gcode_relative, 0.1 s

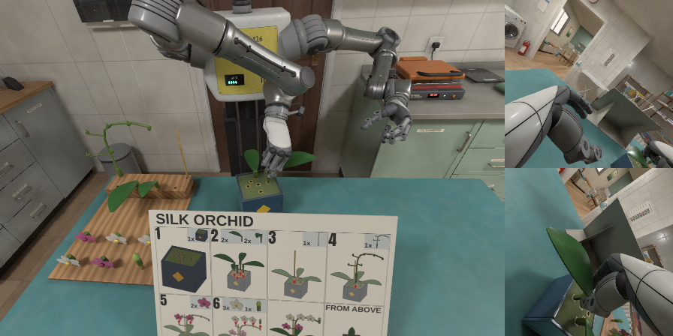R 489 30 137, 9 -39 -92, 99 14 4, 0, tips 17 39 134, 17 62 135, 7 49 68, -11 46 60. L 423 353 200, 34 -90 -26, -93 -36 0, 61, tips 12 -12 134, 25 -90 135, 6 -89 135, -11 -44 71. Base. Camera 1025 -40 593, -78 4 -63, 8 100 -5

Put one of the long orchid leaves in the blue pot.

T1 G91 G1 X-0.1 Y0.3 Z-2.3 A0.0 B0.0 C0.0 S0.2
T2 G91 G1 X0.0 Y0.0 Z0.0 A0.0 B0.0 C0.0 S61.3
